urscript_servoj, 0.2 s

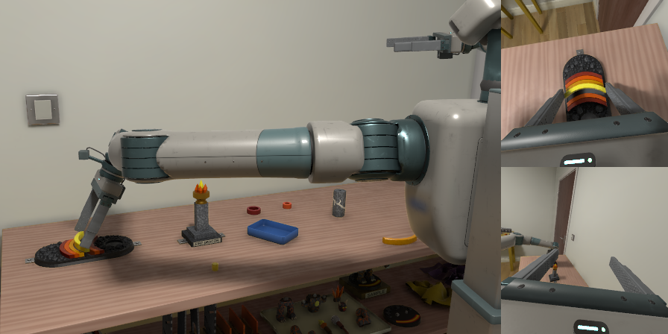R joints 84 40 -42 116 -81 45 1, 557 -8 543, 26 96 -7, 96 -26 8, 128. L joints 69 85 -78 77 -117 87 102, 434 856 51, -13 44 -89, 96 29 0, 103. Torso joints 633. Base. Camera -807 608 552, 96 -15 -25, -15 -99 2
servoj([1.4615, 0.6961, -0.7347, 2.0226, -1.4052, 0.7929, 0.0249]) # right
rq_move(0) # right
servoj([1.2130, 1.4807, -1.3529, 1.3522, -2.0498, 1.5149, 1.7849]) # left
rq_move(50) # left
set_torso([0.633])
set_base([0.000, 0.000, 0.0000])

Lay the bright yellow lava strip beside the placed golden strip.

servoj([1.2030, 1.4778, -1.3577, 1.3470, -2.0481, 1.5004, 1.7897]) # left
rq_move(66) # left
set_base([0.000, 0.000, -0.0001])
